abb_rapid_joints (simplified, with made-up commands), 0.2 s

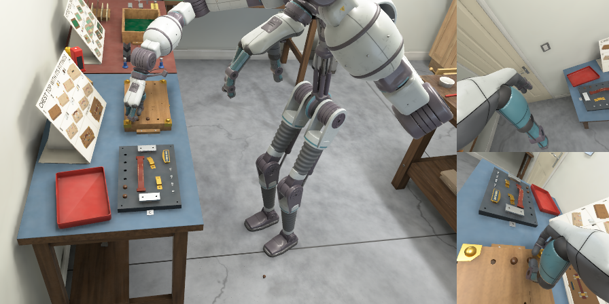R joints 64 56 -75 93 69 -42 -4, 696 -284 854, -1 -7 -100, 76 65 -5, 3, tips 24 39 134, 27 71 135, 9 55 79. L joints 90 65 -42 103 73 -98 29, 646 427 1416, 0 0 -100, -100 0 0, 119, tips 21 14 152, 30 -130 154, 6 -130 154. Torso joints 555. Base. Camera 1181 1108 1906, -45 -63 -64, -86 51 10
T_ROB_R: MoveAbsJ [64.3,55.7,-75.2,92.8,68.9,-41.9,-4.3], v10, fine, tool0;
T_ROB_R: g_MoveTo 3.5;
T_ROB_R: Set_thumb [24.2,39.5,134.0];
T_ROB_R: Set_index [27.1,71.4,135.4];
T_ROB_R: Set_middle [9.0,55.3,79.2];
T_ROB_L: MoveAbsJ [90.0,64.6,-41.6,103.3,73.2,-98.2,29.3], v10, fine, tool0;
T_ROB_L: g_MoveTo 119.0;
T_ROB_L: Set_thumb [21.4,13.5,151.9];
T_ROB_L: Set_index [29.9,-129.6,153.6];
T_ROB_L: Set_middle [5.8,-130.1,154.5];
Set_torso [555.5];
Set_base [0.0,0.0,0.0];

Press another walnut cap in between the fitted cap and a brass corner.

T_ROB_R: MoveAbsJ [65.4,53.3,-74.9,92.0,68.1,-43.8,-2.7], v150, fine, tool0;
T_ROB_R: g_MoveTo 8.8;
T_ROB_R: Set_thumb [24.2,35.0,134.0];
T_ROB_R: Set_index [26.1,78.8,135.4];
T_ROB_R: Set_middle [9.0,53.8,86.2];
T_ROB_L: MoveAbsJ [89.9,64.6,-41.7,103.1,73.2,-98.1,29.2], v10, fine, tool0;
Set_base [0.0,0.1,0.0];
